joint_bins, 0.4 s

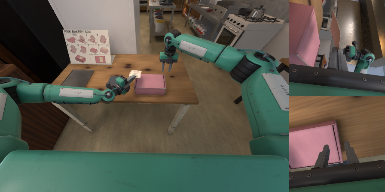R joints 91 25 -89 71 -90 91 48, 714 -142 153, -1 0 -100, -2 -100 0, 36. L joints 82 48 -113 119 -46 -43 33, 620 82 161, 79 -61 1, -1 -1 100, 0. Torso joints 592. Base. Camera 132 2 577, 62 1 -78, 2 -100 0

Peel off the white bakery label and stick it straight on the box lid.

131 128 123 128 131 125 128 84 126 82 130 111 158 99 110 0 129 128 128 128
